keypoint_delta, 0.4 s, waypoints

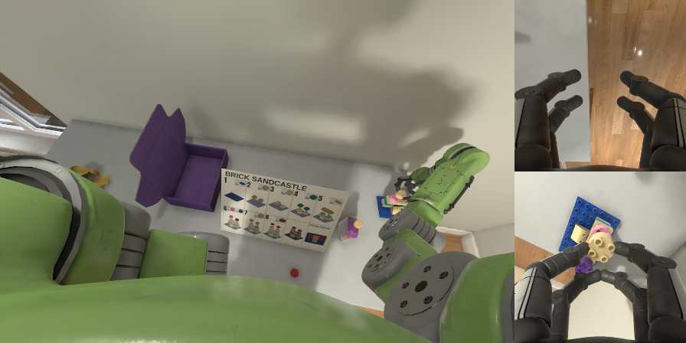R 575 758 296, -1 100 1, -38 -1 93, 24, tips 19 -19 146, 18 22 147, -18 5 141, -18 -4 141. L -497 661 29, 0 100 0, -17 0 -98, 46, tips 18 31 147, 18 -31 147, -18 -31 147, -18 31 147. Base. Camera 882, 0 89 45, 100 0 0

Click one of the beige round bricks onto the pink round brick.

R499510500495500514506500486t500533482i500452471m500470480r500530479 L500500500499500496501500504t500500500i500500500m500500500r500500500 B500500500
